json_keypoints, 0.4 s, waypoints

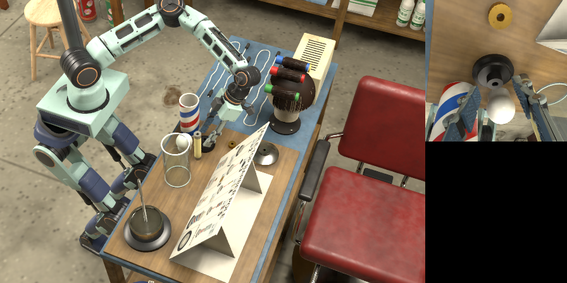R 459 56 67, -38 -28 -88, 60 -80 0, 54. Base. Camera 900 -1014 1446, -23 59 -77, 93 38 1
{"arm": {"points": [505.4, 89.6, 172.0, 437.2, 85.4, 66.5, 481.5, 25.7, 66.5]}, "base": [0.0, 0.0, 0.000]}

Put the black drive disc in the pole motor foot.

{"arm": {"points": [505.3, 89.4, 163.0, 437.5, 85.2, 57.3, 481.8, 25.5, 57.4]}, "base": [-0.1, 0.0, 0.000]}
